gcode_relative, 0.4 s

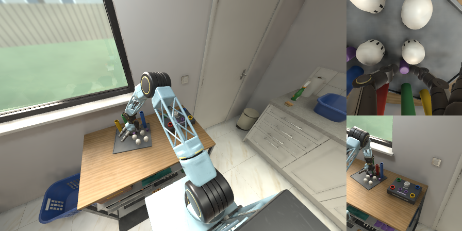R 798 210 44, 12 9 -99, -23 97 6, 25, tips 0 -26 175, 30 125 156, 0 22 178, -30 125 156. Base. Camera 14 168 938, 65 -31 -69, -43 -90 0

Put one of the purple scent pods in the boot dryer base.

G91 G1 X0.2 Y0.1 Z8.8 A0.0 B0.0 C0.0 S4.0
M100 (thumb) 0.0 9.7 -2.9
M100 (index) 0.0 -3.7 2.2
M100 (middle) 0.0 -17.5 -6.7
M100 (ring) 0.0 -3.7 2.2
